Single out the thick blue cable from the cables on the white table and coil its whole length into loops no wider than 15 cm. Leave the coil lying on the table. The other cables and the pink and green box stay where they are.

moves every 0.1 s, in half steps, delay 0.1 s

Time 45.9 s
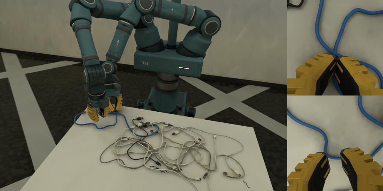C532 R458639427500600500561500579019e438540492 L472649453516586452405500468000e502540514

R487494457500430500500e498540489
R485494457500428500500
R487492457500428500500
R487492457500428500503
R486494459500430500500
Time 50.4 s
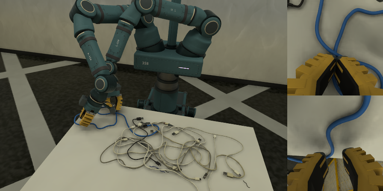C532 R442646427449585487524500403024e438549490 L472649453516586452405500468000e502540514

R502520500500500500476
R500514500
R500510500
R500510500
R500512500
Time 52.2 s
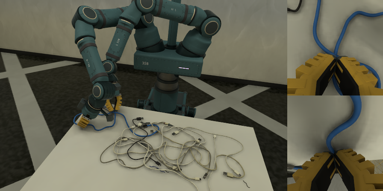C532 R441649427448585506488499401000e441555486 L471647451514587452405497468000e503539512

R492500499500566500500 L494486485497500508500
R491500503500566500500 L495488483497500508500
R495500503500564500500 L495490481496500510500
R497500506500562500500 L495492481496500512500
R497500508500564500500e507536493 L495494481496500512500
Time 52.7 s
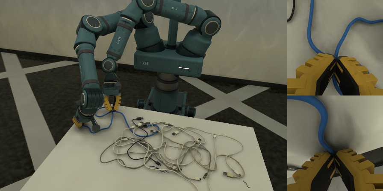C532 R438648427461585535433499426000e445564482 L470643446508586449406489468000e503537512

R497500508500564500500 L495496481496500513500
R497502508500564500500 L495498479496500513500
R497500506500564500500 L493496479496500513500
R497500506500566500500 L493496479496500513500
R499500508500564500500 L493498481494500513500
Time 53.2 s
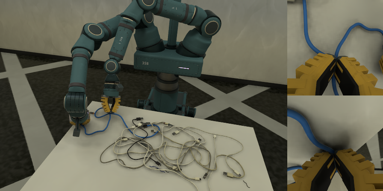C532 R438648429491585552401499485000e447573481 L468642440496584446408475468000e503537511

R499500506500564500500 L493500481494500513500
R501500504500564498500 L493500481496500513500
R503502505500566498500e476516520 L495500479496500513500
R503500505500562500500 L495500481496500512500
R501500504500556500500 L494500485496500510500
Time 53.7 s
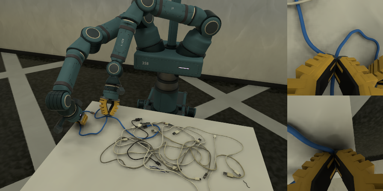C532 R438649431520585549408500539000e444576484 L467642435487581443412464470000e503540512

R502498502500548500500 L494500485496500510500
R504500503500538500500 L496500487497500508500
R500500502500528500500 L497500491497500506500
R500500500500516498500
L500502498
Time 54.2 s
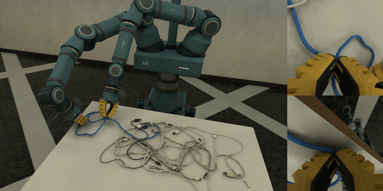C532 R438648431538585537431499573000e437575490 L465642432480578440415456471000e502542512

hold
L500500500
hold
hold
hold
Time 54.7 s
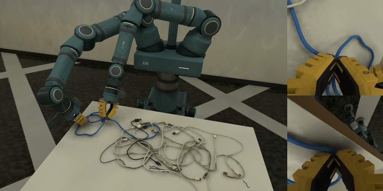C532 R438648431540585536433500574000e436575490 L465642431480578440415456471000e502543512

R502500500500508502500 L499500496
R502500500500518502500 L497500493
R502500500500524500500 L497500493
R502500500500528500500e478504523 L497500493
R504500499500530500500 L495500493
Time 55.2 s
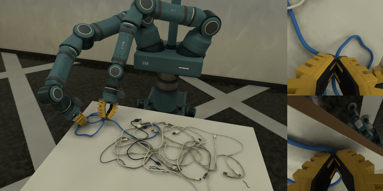C532 R439649431543585531442499582000e434574492 L465642430480578440415456471000e502543511

R504500499500532500500 L495500493
R504500499500532500500 L495500493
R504500501498532498500 L495500493
R504500499498532498500 L495500493
R502498498500532500500 L497500491
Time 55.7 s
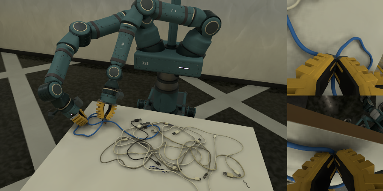C532 R440649431551585515471500596000e427573501 L463642428480578440415456471000e503544509

R502500498500526500500 L497500493
R504500501500522500500 L497500495
R502500500500518500500 L497500495
R500500500500514500500 L499500496
hold
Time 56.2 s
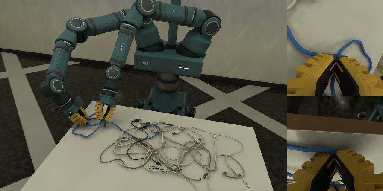C532 R441648431553585505492499600000e424571504 L463642427480578440415456471000e503544507

hold
hold
R502500500
hold
R500500500500502500515
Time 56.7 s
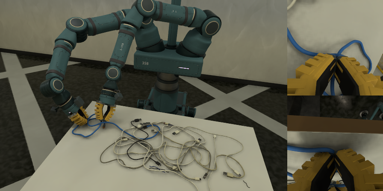C532 R441649431553585503495499600000e424570505 L463642427480578440415456471000e503544507

hold
R500500500500500500500
hold
hold
hold
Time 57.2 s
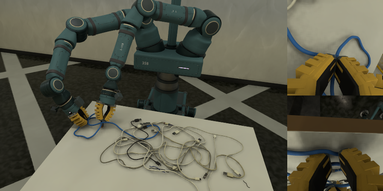C532 R441649431553585503495499600017e424570505 L463642426480578440415456471000e503544507

hold
hold
R496494499
R487474496
R475456490499498504503
R470454485496492513500e501470494
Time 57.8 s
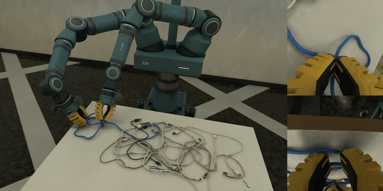C532 R439646431553585503495499600017e424569505 L463642426480578440415456471000e503544507

R469462481492484521500
R469470479492480527500 L500500500
R469474477491482529500
R475480482492484525500
R478482484492486521500
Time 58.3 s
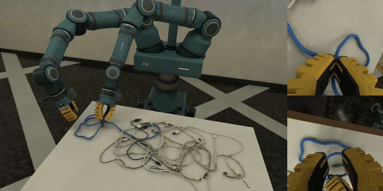C532 R431636426535594503481503598022e426560502 L463642426480578440415456471000e503544507

R484488487495488517500
R489490490496492513500
R495494495
hold
hold
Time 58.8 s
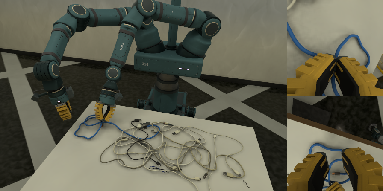C532 R427633422521598501472505596022e428555500 L463642426480578440415456471000e503544507

hold
L498504498504500490500
L496508497507500481500
L497510495510500473500
L497512495511500469500
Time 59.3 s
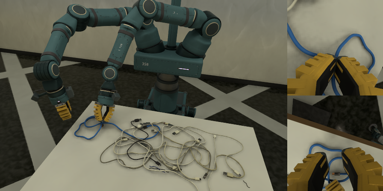C532 R427633422521598501472505596022e427555500 L462643426490582444410468469000e505545501

L497510495511500469500
L497510495508500475500
L499508496507500481500
L498506498507500485515
L498504500504500490500
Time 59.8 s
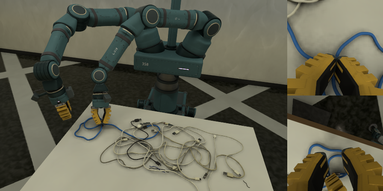C532 R427633423521598501472505596022e427555500 L461645425508586450406490468000e507551494

hold
hold
hold
hold
hold
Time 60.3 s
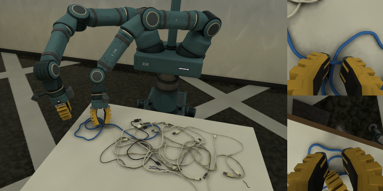C532 R427633423521598501472505596022e427555500 L461646425511586451406493468017e507553493

hold
L500494500
L499472504
L502452511
R500500500 L518450513508500503500
L537462512519498505500
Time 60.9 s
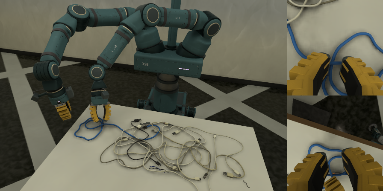C532 R427633422521598501472505596022e428555500 L461640426510586451406493468017e508547494

L559484510530498505500
L573504510534498506500
L580510509537498508500
L580508507537498508500
L570508507533498507500
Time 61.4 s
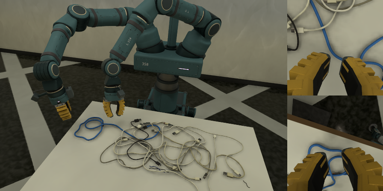C532 R427633423521598501472505596022e428556500 L477636429506597475406496465017e521531482

L560508508529498507500
L548506506523498506500
L536504502518498503500
L520502501
hold
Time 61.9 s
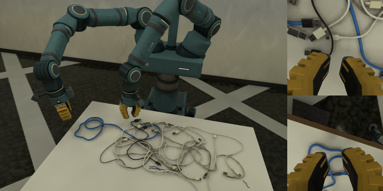C532 R427633422521598501472505596022e428556500 L493638430500600499407500463017e537528468

L500500500500500500500
hold
L500502500
L500516498500496500500
L498532498500492500500
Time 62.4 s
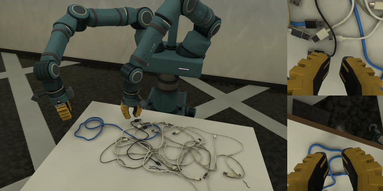C532 R427633422521598501472505596022e428556500 L493638431500600500407500463017e538528467

L499542496500492500500
L499540496500492500500
L498534498500492500500
L498526498500494500500
L500518498
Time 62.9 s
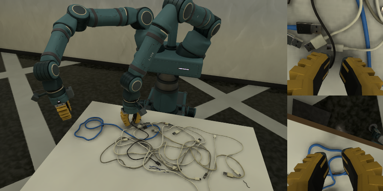C532 R427633422521598501472505596022e428556500 L493649430500600500410500455017e535536466

L502514498500500500483
L502516500500500500500
L504516501
L506516501
hold
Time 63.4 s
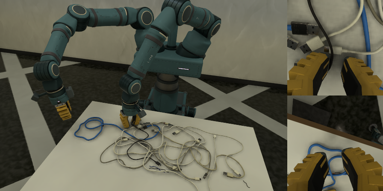C532 R427633423521598501472505596022e428556500 L493650430501600501411502455008e535537465

hold
L494514497
hold
hold
hold
L494494497e509492497
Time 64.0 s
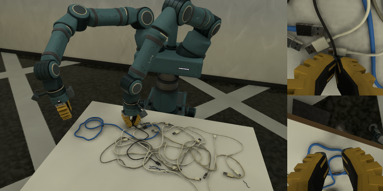C532 R427633423521598501472505596022e428556500 L494650430501600502411502455000e535537465

L495474495e512478500
L497464495
L498462500
L500478500
hold
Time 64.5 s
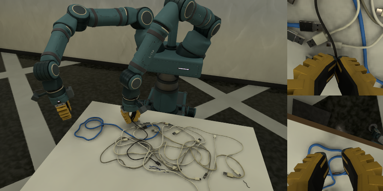C532 R427633423521598501472505596022e428556500 L493643429500600500411500455000e537533466

hold
hold
R494498501498478502500 L491482492
R488494502495454503500 L481464481
R483492505493434505500 L470454471498500502500
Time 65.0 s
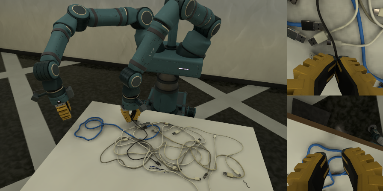C532 R427633423520598502466505594022e428556500 L492641428500600500411500455000e537531466

R481490507491422507500 L461456463495500503500
R479490505491418507500e497500506 L451474455490500511500
R479490505491418507500e493506507 L443498450485500516500
R479490505491414507500 L438510445481500517500
R481490505491416507497 L438514447481500517500
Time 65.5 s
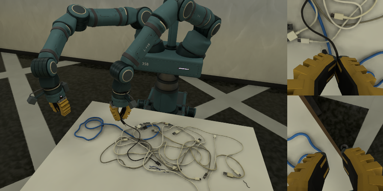C532 R421630424511599506409507541022e427556501 L479633416492599492411489455000e534537466

R481488505491416507500 L447524451484500514500
R477490506491416507496 L458540459488500510500
R479492505491416507500e487498518 L469550469
R481492505493416505500e487504520 L480552476497500504500
R487494504495416503500 L488544484
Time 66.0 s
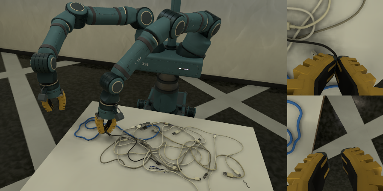C532 R416627425502600502405502470019e425554505 L467641406483597482413477457000e530553465

R494496501498416502500 L493534491500500500514
R498498500498416500500 L497520495
R500500500500420500500e495514507
R500502500500426500500
R498502500500438500500
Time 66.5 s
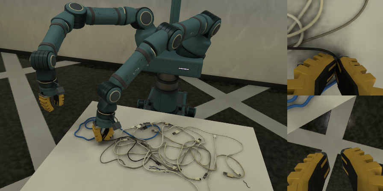C532 R414626426500600500454500411019e423555507 L465647403482597482413476457004e528563465

R500500498500450500500
R500500498500462500500
R500502500500480500500
hold
hold
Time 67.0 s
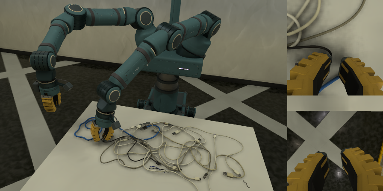C532 R414627426500600500495500400019e422556508 L465647403482597482413476457014e528563465

hold
R511500496500486500500 L507484505
R526500492500470500500 L513452508498502500500
R538498490500458500500 L527428508498514498500
R544498491500450500500e505502493 L551432512501528494500
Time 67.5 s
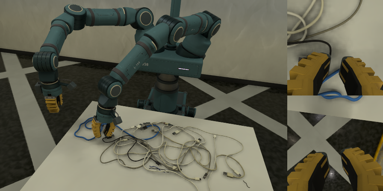C532 R417627425500600500509500400019e423556507 L467640404482597481412476459016e529556465

R546500489500446500500e503508492 L579452511501548492500
R546502489500448500500 L602474509502564488500
R550502490500448500500 L614480509500572486500
R556502493500454500500 L614486511502572486500
R562504494500464500500 L612484510502572486500
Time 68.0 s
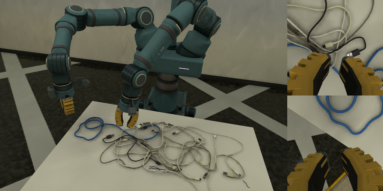C532 R431627422500600500556500417019e424557504 L491630407484598490401485509016e547534459

R570506493500470500500 L616484509503574484500e594468481
R576506494500474500500 L616484509501574484500
R576504494500476500500e513508482 L610486510502570486500
R574504494500476500500 L598486508502564488500
R576508494500474500500 L588488506502556488500
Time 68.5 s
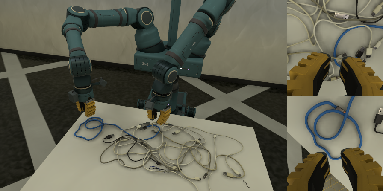C532 R450628421500600500576500435019e428557500 L522626409494600499427497569016e571524454

R578508497500474500500 L572490506502544490500
R576506496500476498500 L552492504501532492500
R568504495500478498500e523508473 L526496502501518496500
R558506495500482500500e520508479
R547506498500484500500e517510481
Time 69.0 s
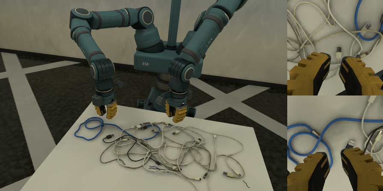C532 R472630419500600500590500455019e435558492 L536624410500600500452500588016e582520455

R535502498500488500500 L500500500
R518500499
hold
R498500500
hold
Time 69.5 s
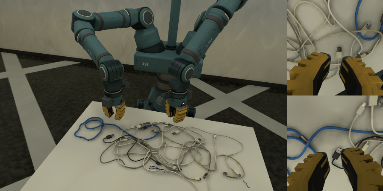C532 R476630419500600500592500460019e436559490 L536624410500600500452500588016e582520455

hold
R500500500
R510506500500500500497
R529514499
R549522496500502500500
R566530495500504500496
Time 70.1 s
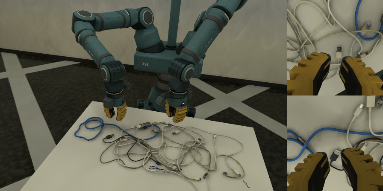C532 R479632419500600500592500460019e438559488 L536624410500600500452500588016e582520455

R570534495e535524469
R570536495500504500497e535532471
R551540496
R529548499
R510546500
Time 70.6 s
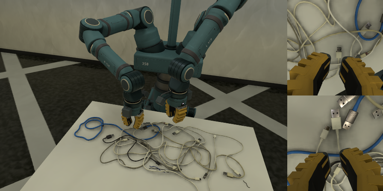C532 R496641417500600500590500457016e447566480 L536624410500600500452500588016e582520455

R502538500
R500528500
R500516500
R500512500498500500484
R498514500
